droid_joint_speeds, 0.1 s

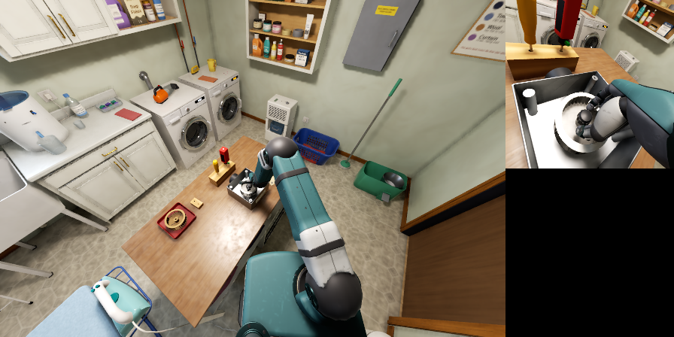R joints -21 64 98 -18 28, 590 237 74, -8 27 -96, 100 -1 -8, 22, tips 13 21 124, 15 72 125, 6 43 70. Torso joints 869. Base. Camera 16 178 955, 63 4 -78, 6 -100 0

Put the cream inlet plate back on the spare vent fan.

[0.00, -0.26, 0.16, 0.10, 0.00, 0.77, 0.011, 0.004, -0.003, 0.000, 0.000, 0.000, 0.000, 0.000, 0.000, 0.000, 0.000, 0.000, 0.00]
